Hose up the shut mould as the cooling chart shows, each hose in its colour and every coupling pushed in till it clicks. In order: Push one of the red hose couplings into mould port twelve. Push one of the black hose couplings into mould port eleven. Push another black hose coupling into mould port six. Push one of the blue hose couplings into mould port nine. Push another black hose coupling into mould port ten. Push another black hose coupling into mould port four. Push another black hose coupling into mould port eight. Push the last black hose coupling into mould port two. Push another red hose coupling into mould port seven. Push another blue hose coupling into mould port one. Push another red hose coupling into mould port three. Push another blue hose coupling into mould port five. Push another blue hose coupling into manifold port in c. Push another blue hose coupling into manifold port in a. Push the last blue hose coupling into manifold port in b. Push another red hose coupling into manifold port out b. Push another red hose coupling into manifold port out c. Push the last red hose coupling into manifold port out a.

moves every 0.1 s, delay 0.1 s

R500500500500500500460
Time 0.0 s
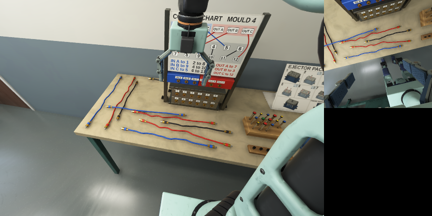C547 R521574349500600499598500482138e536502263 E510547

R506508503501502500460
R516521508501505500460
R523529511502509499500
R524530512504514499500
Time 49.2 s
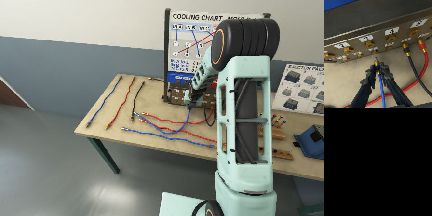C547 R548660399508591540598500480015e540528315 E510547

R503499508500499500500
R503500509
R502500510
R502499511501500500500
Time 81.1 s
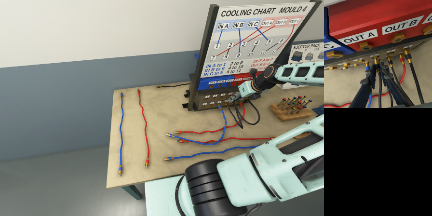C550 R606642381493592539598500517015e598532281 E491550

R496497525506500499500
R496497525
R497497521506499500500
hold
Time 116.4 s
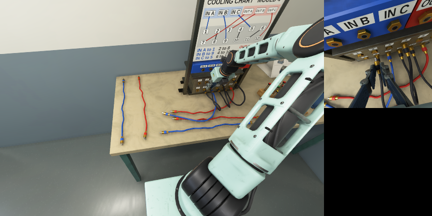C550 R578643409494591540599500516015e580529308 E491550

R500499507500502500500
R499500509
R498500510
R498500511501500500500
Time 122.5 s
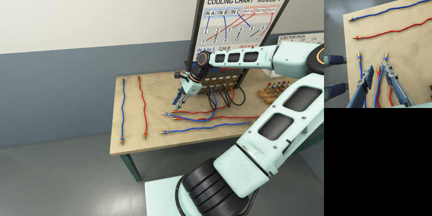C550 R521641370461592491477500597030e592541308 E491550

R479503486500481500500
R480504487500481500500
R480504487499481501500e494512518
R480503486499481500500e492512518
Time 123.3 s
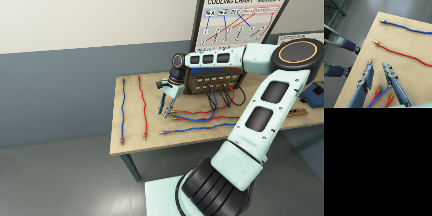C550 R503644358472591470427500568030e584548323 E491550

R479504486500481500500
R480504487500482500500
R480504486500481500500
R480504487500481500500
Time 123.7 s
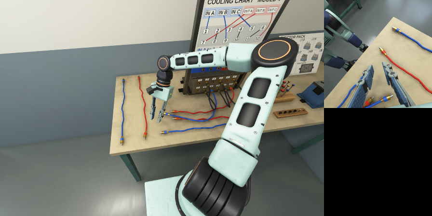C550 R494646352482591464411500545030e576551330 E491550

R479506486500481500500
R476509484500482500500
R474512484500483501500e474514518
R479518487500488501500
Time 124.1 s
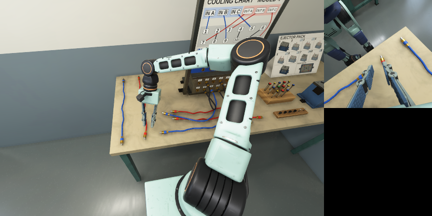C550 R484649345493591460402500518030e565554338 E491550

R487521492500494500500
R494514496
hold
hold
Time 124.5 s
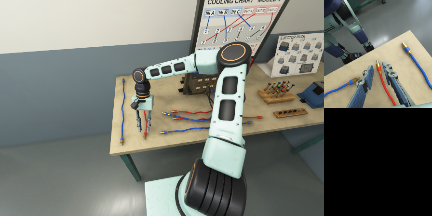C550 R479656342497591459400500509030e558559343 E491550

hold
R502513501
R503526502499500500500
R502527502
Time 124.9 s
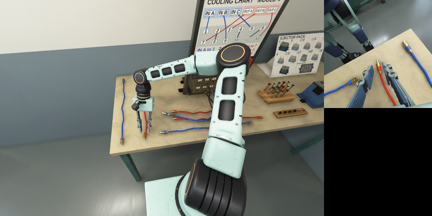C550 R479660343496591459400500509030e558560343 E491550

R501520501
R500511500
R500503500
hold
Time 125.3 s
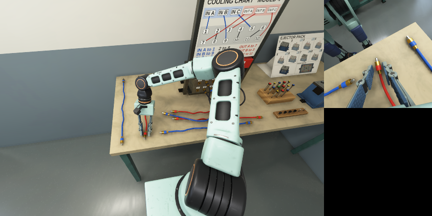C550 R480667343496591458400500509030e557566345 E491550

R500499500501500500470
R500500501
hold
hold
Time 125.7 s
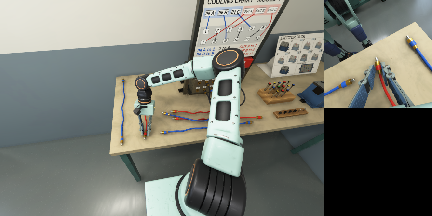C550 R480667343496591459400500509016e557565345 E491550

hold
hold
hold
hold
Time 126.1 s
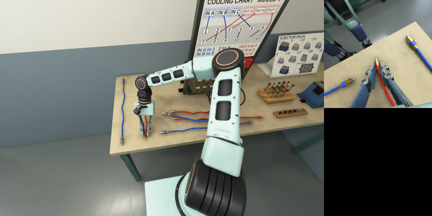C550 R480667343496591459400500509015e557565345 E491550

hold
hold
R501484501e506495497
R504469503500502500500e510485492
R512467509500508500500
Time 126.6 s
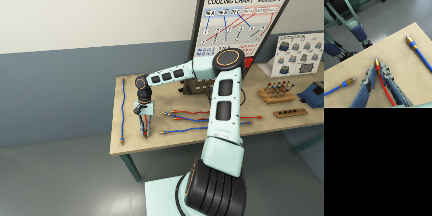C550 R480665343496591459400500509015e558565345 E491550

R518474515499514500500
R519483517499517501500
R518491516499518500500
R516496515500518500500
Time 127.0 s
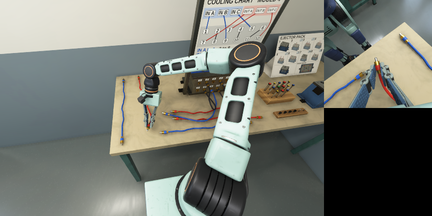C550 R486653349488591460404499527015e567557338 E491550

R515498515500518500500
R516499514500518500500
R517499514500518500500e518497487
R517499514500518500500e518497487
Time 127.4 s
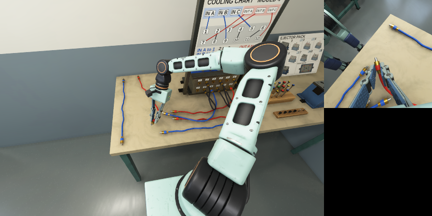C550 R493652355478591465415500553015e575554333 E491550

R516500514500518500500e516496487
R517500514500518499500e514494486
R517500513500518499500
R517499512500518500500
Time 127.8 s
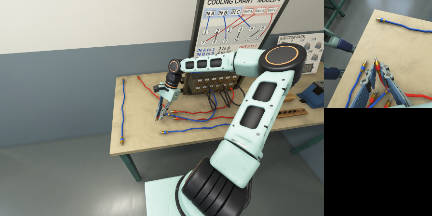C550 R501652361469591472433500574015e582553327 E491550

R518499512501518500500
R519500512501518500500
R518500512500519500500
R518500512500519500500
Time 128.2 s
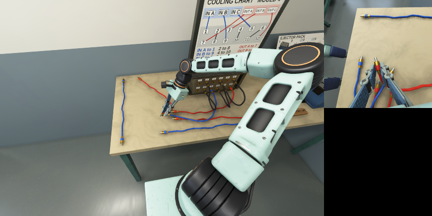C550 R509651367463591482455499589015e587550320 E491550

R519499511500518500500
R519499511500518500500
R519500511500518500500
R519500510500518500500
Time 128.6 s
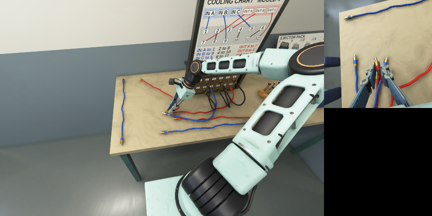C550 R517651372459591493482500598015e591546314 E491550

R519500510500518500500
R520500510500519500500
R520500510500518500500e503492488
R520499510500518499500e501492489
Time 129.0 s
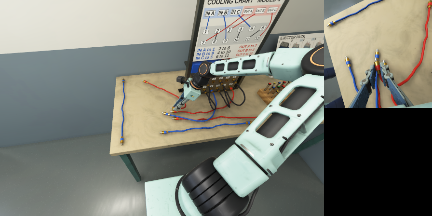C550 R525651376459591504510500599015e592542308 E491550

R520500509500518499500e498490491
R520500509500518500500e496488492
R519500509500518500500e495488493
R519500509500518500500
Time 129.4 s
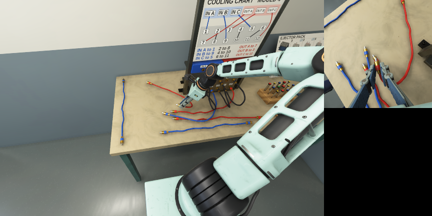C550 R534651380462591515537500593015e592538304 E491550

R520500509500519500500
R521499509500519500500
R520500509500518499500
R519500510500518499500
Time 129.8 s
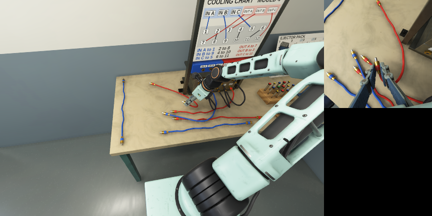C550 R543651384467591526562500579015e589533302 E491550

R520500510500518500500
R520500509500518500500
R520500510500518500500
R519501511500518499500
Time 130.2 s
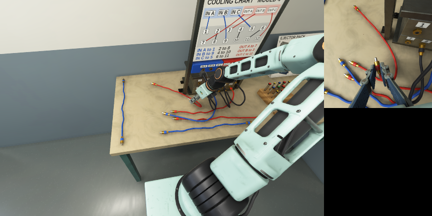C550 R552651388476591533581500559015e584528302 E491550

R518502511500518499500
R519502513500519500500
R520503515500518500500
R519508522500516500500
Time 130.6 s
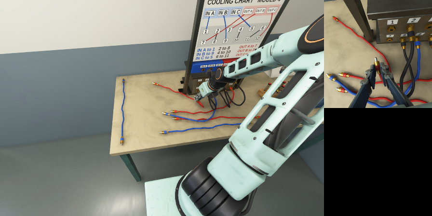C550 R560652394486591539594500534015e577525306 E491550

R518512528500513499500
R510514527500507500500
R502513521500503500500
R499509511
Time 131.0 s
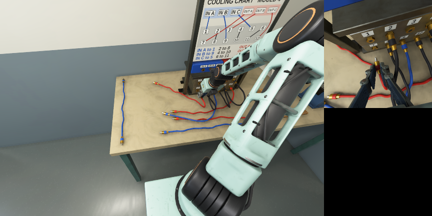C550 R567657404493591540599501516015e573529315 E491550

hold
hold
hold
R499499504
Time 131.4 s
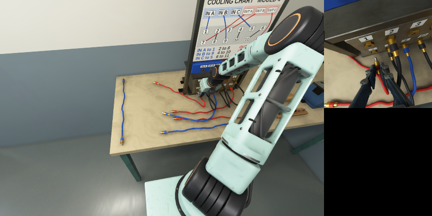C550 R567659407494591540599500515015e572532318 E491550

R498498508500501500500
R498498510
R499500510
R499500511501501500500
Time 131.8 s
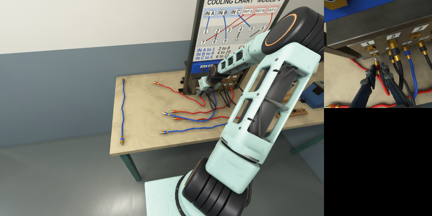C550 R566658410494592540599500514015e571532319 E491550

R498499512503500500500
R497497515504500500500
R497497518504500500500
R496496523505500500500
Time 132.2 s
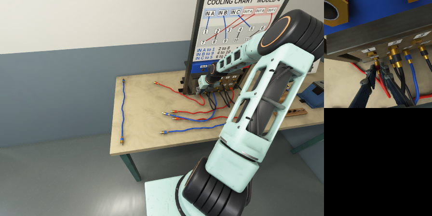C550 R566658413494591540599500514015e570534322 E491550

R496495527507500500500
R496495528
R496495526508500500500
R496495524
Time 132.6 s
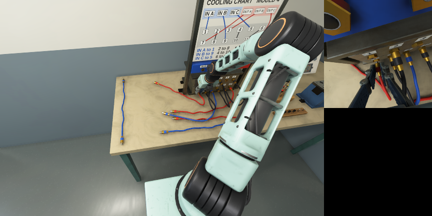C550 R566658416494591540599500514016e570535324 E491550

R497495521
R498496514504500501500
R499498507502500501500
R499499501500501500500
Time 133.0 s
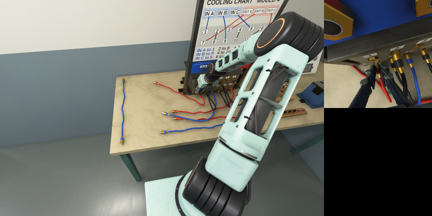C550 R566658416494591541599500515015e570535323 E491550

R500500496499501500500
R500501495498501500500
hold
hold
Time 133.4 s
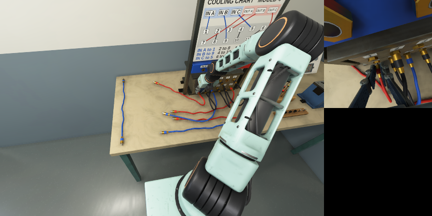C550 R566658415494591541599500514015e570534322 E491550

R500500499500500500500
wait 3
R500500500500500500500
hold
hold
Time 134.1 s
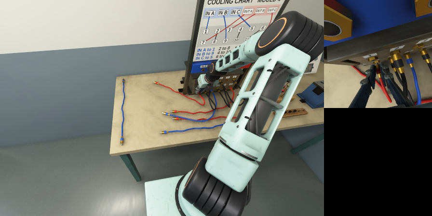C550 R566658415494591541599500515015e570534322 E491550

hold
R500500500500500500510
hold
hold
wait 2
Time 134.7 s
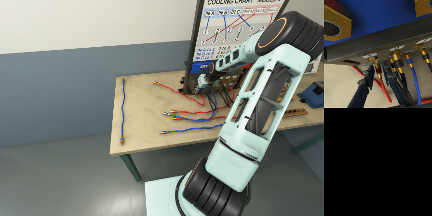C550 R566658415494591541599500515025e570534322 E491550

hold
R501501492499500500500
R502502484498500500500
R503502484
R503503487500499500500
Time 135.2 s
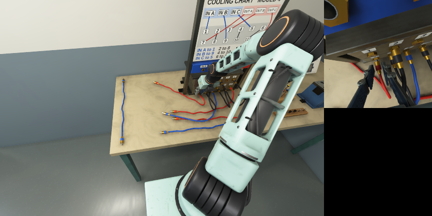C550 R566659412494592540599500515025e570533321 E491550

R502503488
R501502488
R501501492
hold
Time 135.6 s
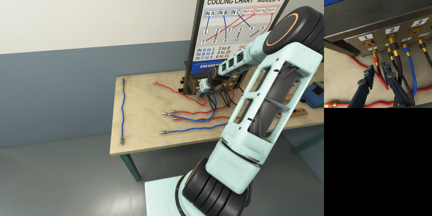C550 R567660406494592540599500515025e571531318 E491550

hold
R500500500500499500475
hold
hold
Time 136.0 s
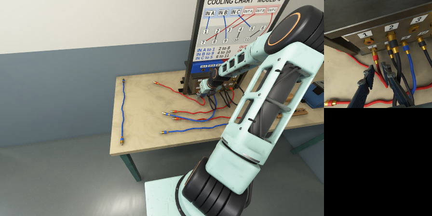C550 R567660405494591540599500516024e572531318 E491550

hold
hold
hold
hold
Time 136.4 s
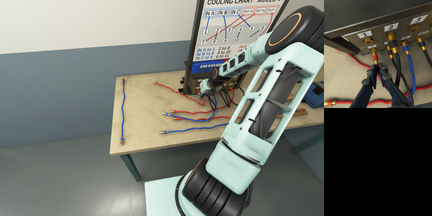C550 R567660405494592540599500516009e572531318 E491550

hold
hold
hold
R499499506501500500500
R498498511502500500500
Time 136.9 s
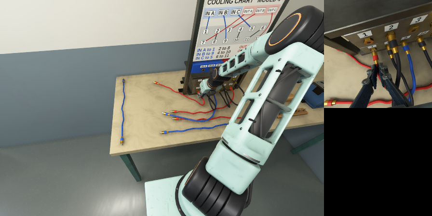C550 R567660405494592540599500516008e572531318 E491550

R497498517503500500500
R497497523505500500500
R496496526506500500500
R496494527507500500500
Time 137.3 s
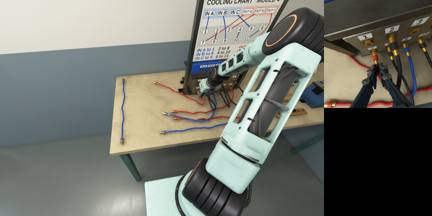C550 R567660408494592540599500516008e571532320 E491550

R496494529
R496493530
R496493531
R496494529
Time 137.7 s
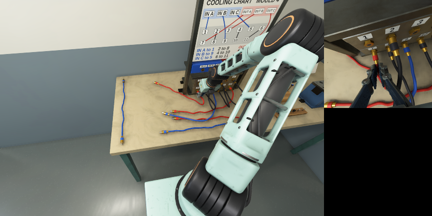C550 R567660409494592539599500516008e571533321 E491550

R497495523506500501500
R498497516504500501500
R498498510503500500500
R499499505501500500500
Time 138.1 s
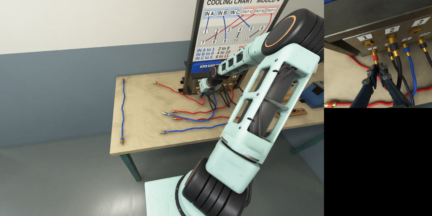C550 R567660408493592538599500516008e572533320 E491550

R499499504
hold
hold
R500500500500500500500
hold
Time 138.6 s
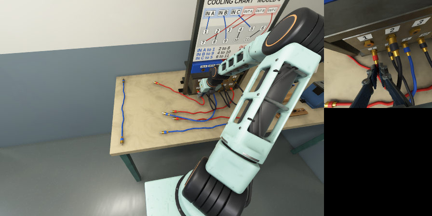C550 R567660407494592538599500516008e571532319 E491550

hold
hold
R500500500500500500516
hold
hold
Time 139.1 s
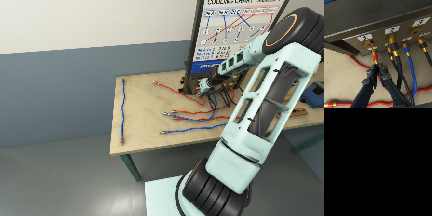C550 R567660407494592538599500516011e571532319 E491550

hold
R500496496501500500500
R499484486
R493476477501502500500
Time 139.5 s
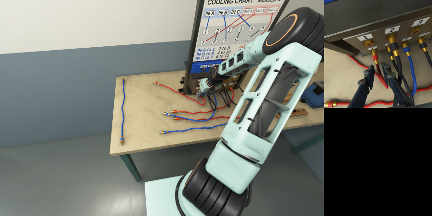C550 R567659406494592539599500516024e571531318 E491550

R479477470500507500500
R470485471500512500500
R470492477499516500500
R474497482499518501505
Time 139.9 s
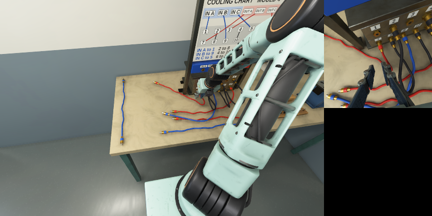C550 R559651395498591540600500506024e560519310 E491550

R476499486500519501500
R477499487500519500500
R477499488499519500500
R477500489499519500500
